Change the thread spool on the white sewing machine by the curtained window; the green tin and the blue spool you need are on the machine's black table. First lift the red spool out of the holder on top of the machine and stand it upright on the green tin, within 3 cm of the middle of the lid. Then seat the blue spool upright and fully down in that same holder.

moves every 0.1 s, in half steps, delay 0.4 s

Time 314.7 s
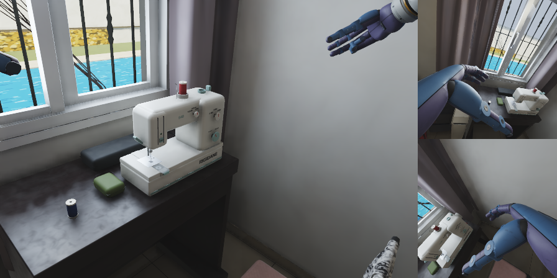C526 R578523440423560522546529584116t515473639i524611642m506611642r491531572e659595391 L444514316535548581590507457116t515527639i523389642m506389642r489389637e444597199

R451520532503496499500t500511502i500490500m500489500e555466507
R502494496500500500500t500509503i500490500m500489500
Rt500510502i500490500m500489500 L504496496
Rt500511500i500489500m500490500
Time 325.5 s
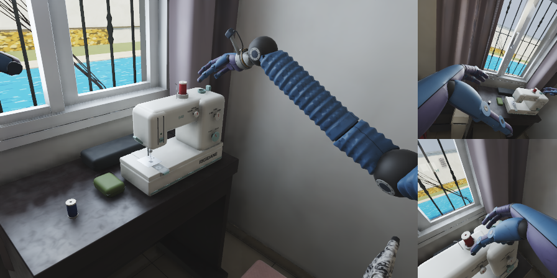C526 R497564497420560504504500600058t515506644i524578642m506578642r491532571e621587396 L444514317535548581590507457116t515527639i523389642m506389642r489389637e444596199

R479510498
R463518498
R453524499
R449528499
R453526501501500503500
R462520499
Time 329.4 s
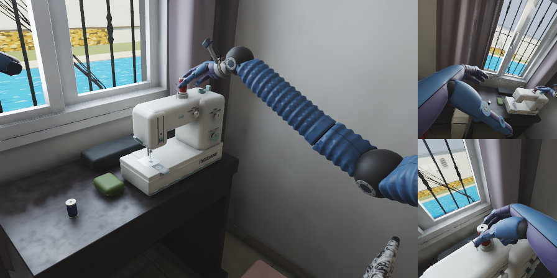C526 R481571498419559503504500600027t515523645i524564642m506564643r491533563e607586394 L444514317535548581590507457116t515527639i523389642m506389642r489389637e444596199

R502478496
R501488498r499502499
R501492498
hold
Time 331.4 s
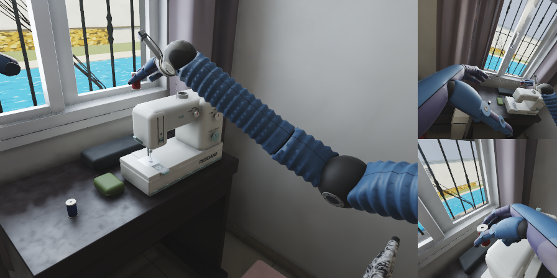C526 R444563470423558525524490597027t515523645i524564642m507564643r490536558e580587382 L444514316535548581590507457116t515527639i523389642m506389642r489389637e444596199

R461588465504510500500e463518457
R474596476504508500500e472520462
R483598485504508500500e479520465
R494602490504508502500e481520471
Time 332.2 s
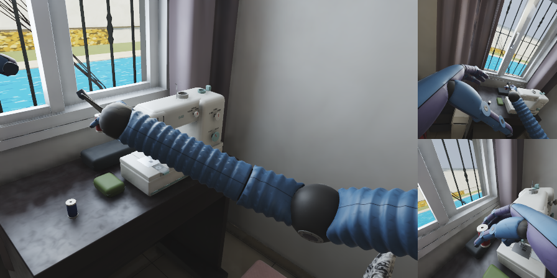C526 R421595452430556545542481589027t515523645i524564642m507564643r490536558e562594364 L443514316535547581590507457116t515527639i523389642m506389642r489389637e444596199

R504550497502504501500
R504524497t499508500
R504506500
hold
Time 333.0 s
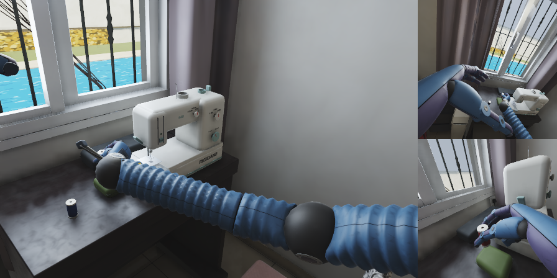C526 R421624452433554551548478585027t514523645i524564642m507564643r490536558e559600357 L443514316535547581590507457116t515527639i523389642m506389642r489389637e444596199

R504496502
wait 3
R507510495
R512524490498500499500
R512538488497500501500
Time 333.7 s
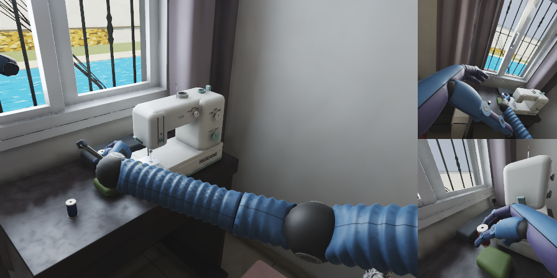C526 R420624452433554551548478585027t514523645i524564642m507564643r490536558e559599357 L443514316535547581590507457116t515527639i523389642m506389642r489389637e444596199

R512542488497500501500
R509542491
R506532496
R504518497
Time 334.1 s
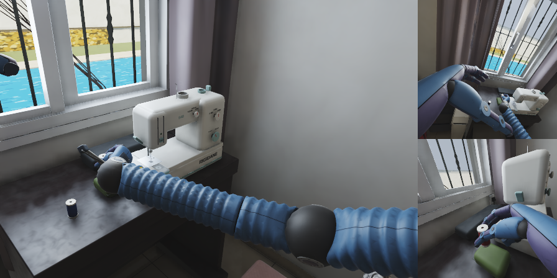C526 R422627451433554551547479585027t514523645i524564642m507564643r490536558e560601356 L443514316535547581590507457116t515527639i523389642m506389642r489389637e444596199

R504510497
R503500499
Rt501508500
hold
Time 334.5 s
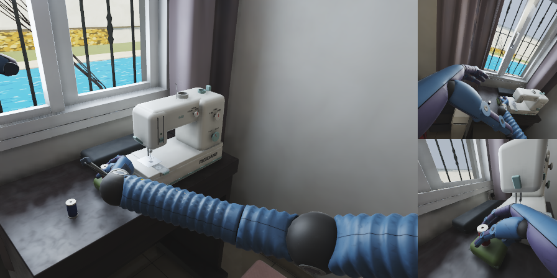C526 R423636450433555550548480586027t514523645i524564642m507564643r490536558e560604354 L443514316535547581590507457116t515527639i523389642m506389642r489389637e444596199

hold
Rt500504500i500497499m500497498
Rt499500500i500499500m500500501
Rt499499500i500501500m500501500
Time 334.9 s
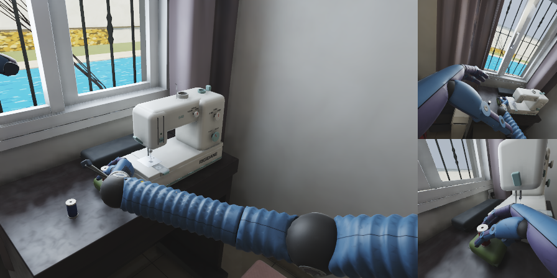C526 R423637449433555550547480586027t515523645i524564642m507564643r490536558e560604354 L443514316535547581590507457116t515527639i523389642m506389642r489389637e444596199

hold
Rt500499500i500501499m500501499
R503496499t500499500i500501500
Rt500494500i500505500m500505500r500500501
Rt500492500m500504500r500498505
Rt500494500i500503500m500502500r500498506
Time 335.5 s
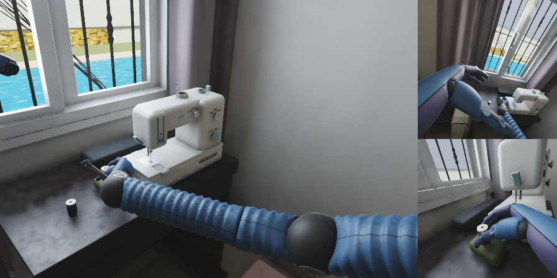C526 R423637449433555550547480586030t514521645i524566643m507566643r490536558e560604354 L443514316535547581590507457116t515527639i523389642m506389642r489389637e444596199

Rt501498500i500499500m500499500r500498507
Ri500498500r501498506
Rr501498505
Rr501498504
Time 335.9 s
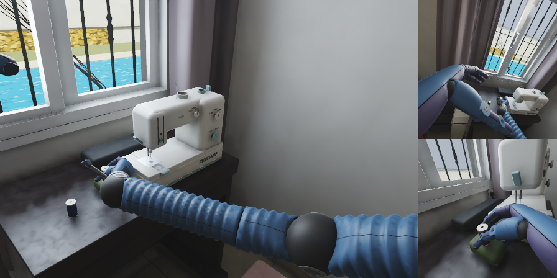C526 R423638449433555550547480586039t514516645i524570643m507570643r490536560e560604354 L443514316535547581590507457116t515527639i523389642m506389642r489389637e444596199

hold
hold
Re492484507
Re497474521
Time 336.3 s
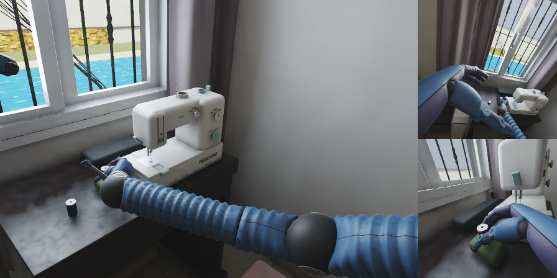C526 R423638449433555550547480586041t515514645i524569642m507569643r491532568e560604354 L443514316535547581590507457116t515527639i523389642m506389642r489389637e444596199

Re499468529
Re497466528
Re496466527
Re493464523
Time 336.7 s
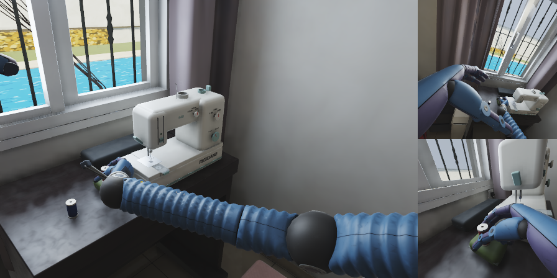C526 R422638449433555550548480586040t515514645i524569642m507569643r492531570e560604355 L443514316535547581590507457116t515527639i523389642m506389642r489389637e444596199

R503496499e492464521
Re490462520
Re489462517
Re488462514
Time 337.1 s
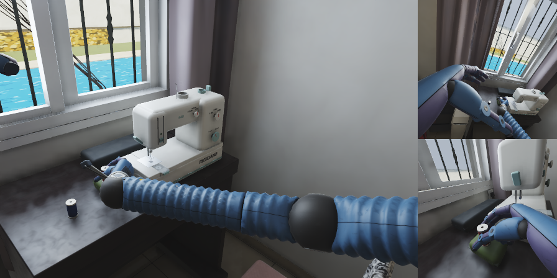C526 R423638449433554550548480585040t515514645i524569642m507569643r492531570e562598362 L443514316535547581590507457116t515527639i523389642m506389642r489389637e444596199

hold
hold
hold
hold
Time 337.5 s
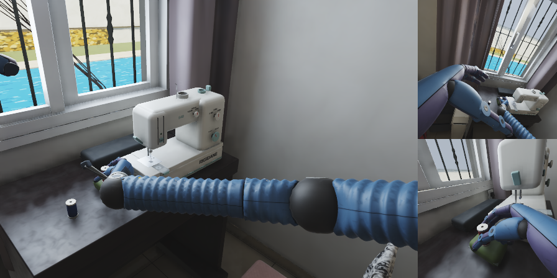C526 R423638449433554551548480585040t515514645i524569642m507569643r492531570e563591367 L443514316535547581590507457116t515527639i523389642m506389642r489389637e444596199

R512484493t500498500i500502500m500502500e505496507
R523472485t500494499i500506499m500505499e525500521
R533460474t500491499i500509500m500509499e540504528
R534458459497498501500e544508528
R522466451493492501500e541506525
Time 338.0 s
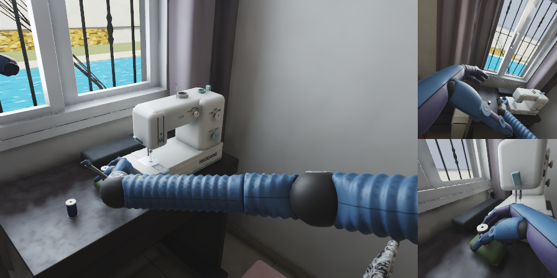C526 R423637449433555550548480586040t515514645i524569642m507569643r492531570e563588369 L443514316535547581590507457116t515527639i523389642m506389642r489389637e444596199

R504486446487482500500
R488504438482476500500
R479514434480474499500
R477516438483476498500e502506496
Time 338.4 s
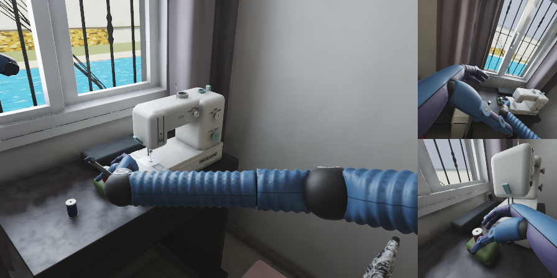C526 R428631444433555550547480586057t515506644i524577642m507577642r492531570e573589376 L444514316535547581590507457116t515527639i523389642m506389642r489389637e444596199

R480514446485478499500e497502496
R485510457487482500500e497502496
R490506471491488500500
R495502484496494500500
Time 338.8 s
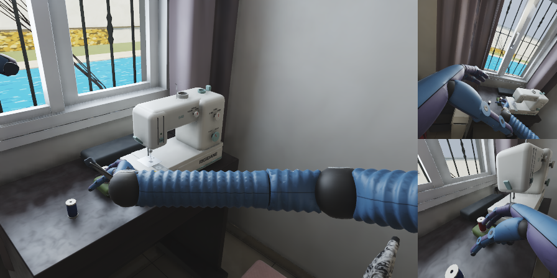C526 R426632430427560532534491594059t515505644i524578642m507578642r492531570e579591379 L443514316535547581590507457116t515527639i523389642m506389642r489389637e444596199

hold
hold
hold
R499504493
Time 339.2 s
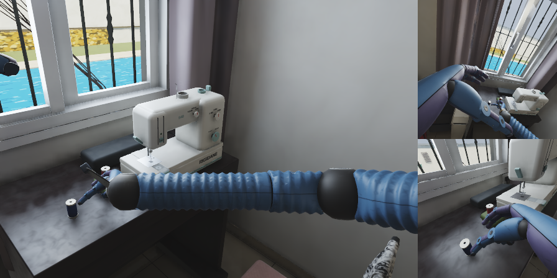C526 R422635420424563517521499598059t515505644i524578642m507578642r492531570e580592379 L444514316535547581590507457116t515527639i523389642m506389642r489389637e444596199

R491514487
R478524487500498500500
R466530492
R459532498
R458528504
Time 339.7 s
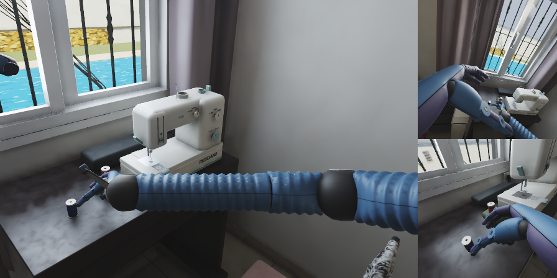C526 R421636418424563516521500598059t515505644i524578642m507578642r492531570e578593378 L444514316535547581590507457116t515527639i523389642m506389642r489389637e444596199

R468518506e446490465
R479510505e459490475
R489502504e471494481
R497500501
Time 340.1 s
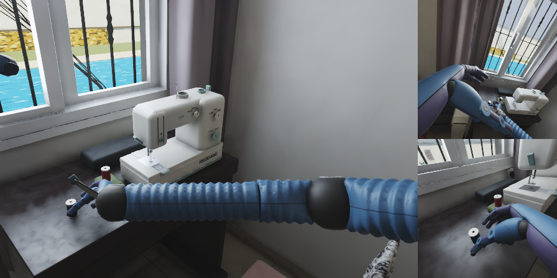C526 R414643416424563515520500598059t515505644i524578642m507578642r492531570e571594372 L443514316535547581590507457116t515527639i523389642m506389642r489389637e444596199

R500496500
hold
hold
hold
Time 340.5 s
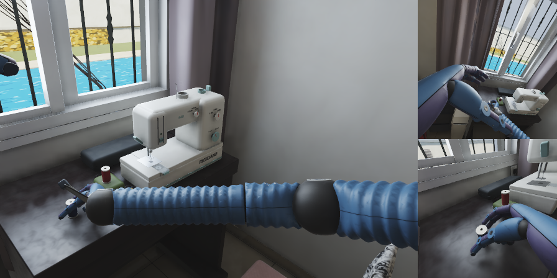C526 R408646417424563515520500598059t515505644i524578642m507578642r492531570e564592368 L443514316535548581590507457116t515527639i523389642m506389642r489389637e444596199

R504496502t500503500i500496500m500497500
R503498504t500505500i500494499m500495500
R503498504
Rt500505500i500495500m500495500
Rt500505500i500496500m500495500
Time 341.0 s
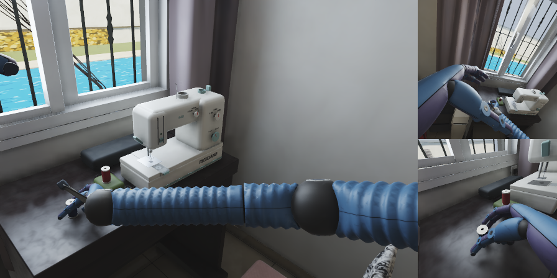C526 R408646417424563515520500598059t515505644i524578642m507578642r492531570e564592367 L443514316535547581590507457116t515527639i523389642m506389642r489389637e444596199

Rt500505500i500496500m500495500
Rt499505500i500495500m500495500
Rt499505500m500495500
Rt500505500i500496500m500495500
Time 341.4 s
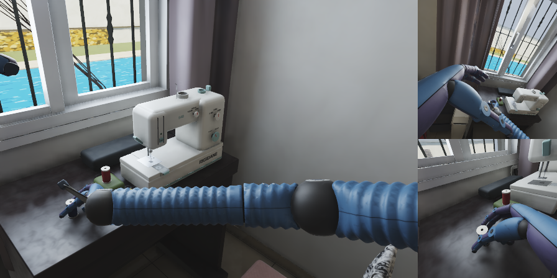C526 R408647418424563515520500598046t515511644i524572642m507573642r492531570e563592367 L443514316535547581590507457116t515527639i523389642m506389642r489389637e444596199

Rt500499500i500495500m500501500
Rt500501500i499500500m500499500
Rt500505501i499499500m500497499r500500499
Rt500511501i499498499m499495499r500500496
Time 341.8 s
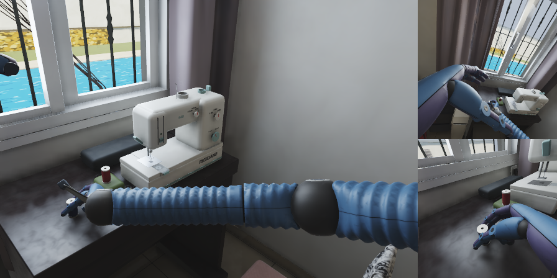C526 R408647418424563515520500598034t515518644i524566642m507567642r492531570e563592367 L443514316535547581590507457116t515527639i523389642m506389642r489389637e444596199

Rt500512500i500495498m499494498
Rt500508500i499494498r500500496
R503494499t500507500i499493498m500493498r500501496
R503484499
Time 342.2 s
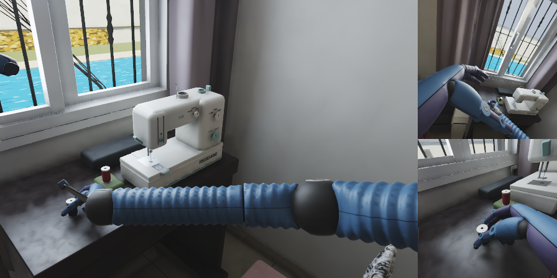C526 R408647418424563515520500598031t515520645i523565642m507566642r492531570e563592367 L443514316535547581590507457116t515527639i523389642m506389642r489389637e444596199

R503474499r500501496
R504460502r500501497
R504454502
R504456502m500495498r499501497e496484507
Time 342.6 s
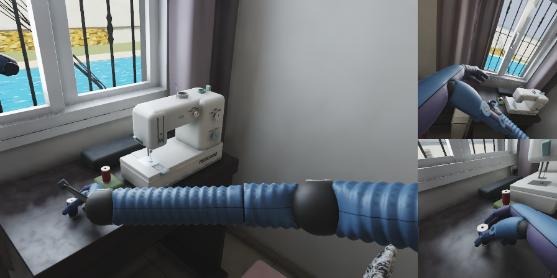C526 R408647418424563515520500598026t515524645i523565642m506565642r492532565e563592367 L443514316535547581590507457116t515527639i523389642m506389642r489389637e444596199

R503464499e494484504
R503476499e491490500
Rr500502499
hold
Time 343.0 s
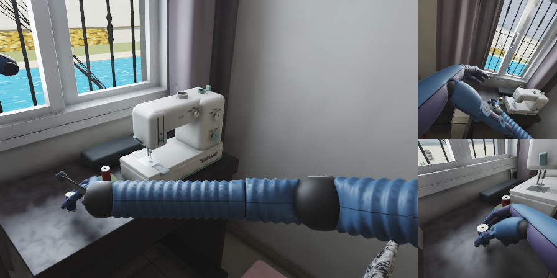C526 R408640418424563515520500598026t515524645i523564642m506565642r492533561e565590370 L443514316535547581590507457116t515527639i523389642m506389642r489389637e444596199

hold
hold
hold
R512478508
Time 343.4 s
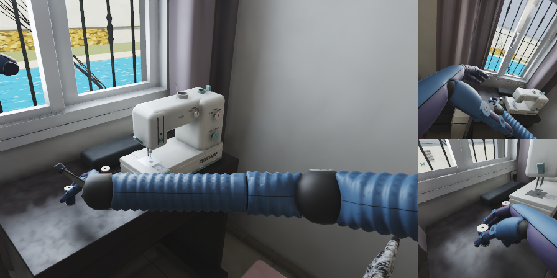C526 R408635418424563515520500598026t515524645i523564642m506565642r491534558e565588371 L443514316535547581590507457116t515527639i523389642m506389642r489389637e444596199

R518458518502500501500
R526438528
R535428533502498501500e529474536
R540414537502496501500e535468542
R541406543504496502500e535466542
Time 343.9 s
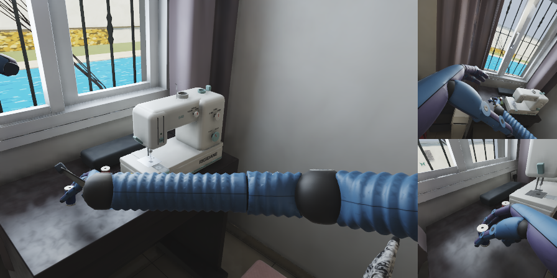C526 R408634419424563515520500598026t515524645i523564642m506565642r491536558e566588372 L443514316535547581590507457116t515527639i523389642m506389642r489389637e444596199

R541404543e534464539
R541408543502498501500e533464536
R540404542502496501500e532462534
R542406541504496500500e532462531
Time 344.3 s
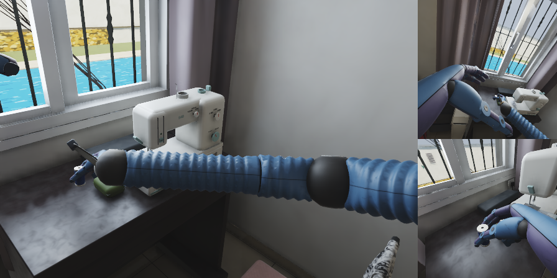C526 R415620425423562516519498598026t515524645i523564642m506565642r491536558e574583380 L443514316535547581590507457116t515527639i523389642m506389642r489389637e444596199

R544406542e532462529
R545408544502498501500t499507500i500495499e531462527
R547412550504496502500e536464527
R550414552e537464525
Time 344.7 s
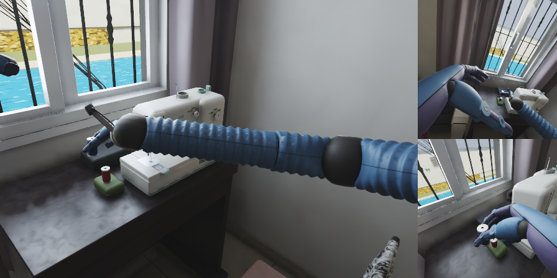C526 R424598436423561515516496599026t515524645i523564642m506565642r491536558e585573391 L443514316535547581590507457116t515527639i523389642m506389642r489389637e444596199

R557426557503498499500e540468524
R559428560504496500500e542470523
R564440565505496503500e547474523
R567444568505496503500e550474520
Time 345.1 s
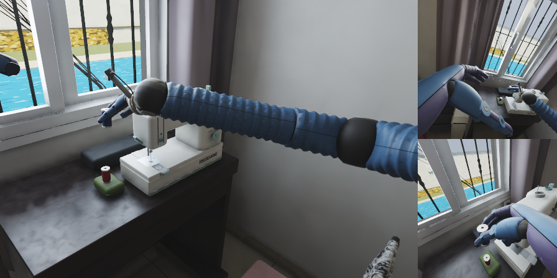C526 R432581444422561516515494599026t514524645i524564642m506565642r491536558e592566396 L444514316535547581590507457116t515527639i523389642m506389642r489389637e444596199

R569456572506494501500e549480518
R571466573506494501500e550484516
R574478576504496502500e549488513
R574482576504496502500e548492510
